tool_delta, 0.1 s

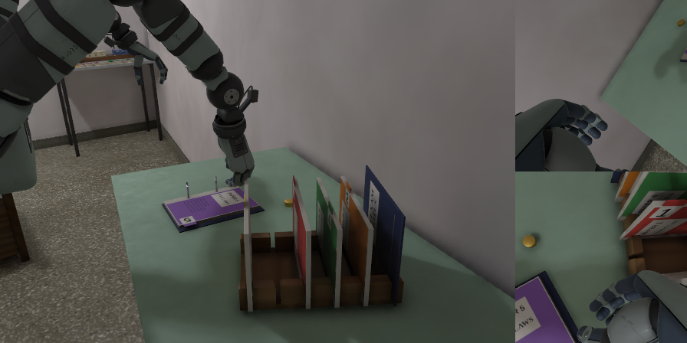R -65 343 859, -33 70 63, 50 70 -51, 18, tips 13 24 105, 18 55 105, 4 55 106, -10 55 102. L -330 211 1286, -1 100 0, -98 -1 -21, 50, tips 13 -8 105, 18 -70 105, 3 -71 105, -10 -71 102. Base. Camera 488, -1 37 93, 100 4 0

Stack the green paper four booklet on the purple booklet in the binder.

R516490452493495486500t500499500i500500500m500500500r500501500 L500500500500500500501t500500500i500500500m500500500r500500500 B500500500
